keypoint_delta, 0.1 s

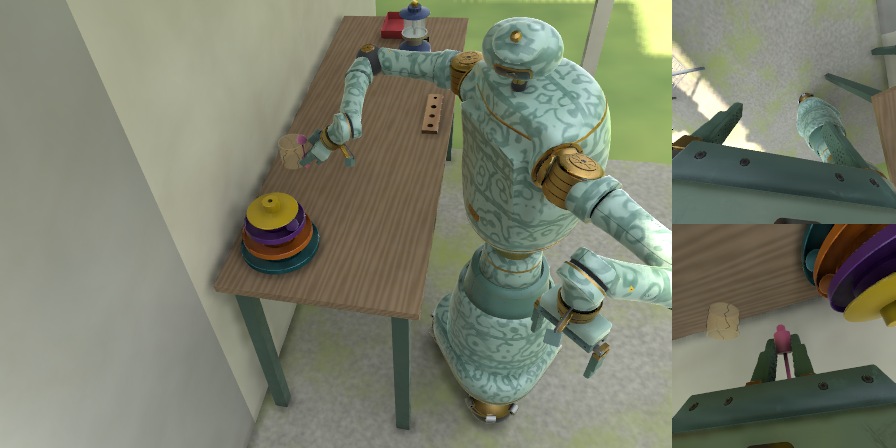R -193 1047 1311, -66 71 26, -35 1 -94, 20. L 328 927 556, 0 100 0, -56 0 83, 110. Base. Camera 1246, -7 71 70, 100 10 0

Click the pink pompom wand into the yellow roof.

R469491471481499454502498490 L500500500 B500500500
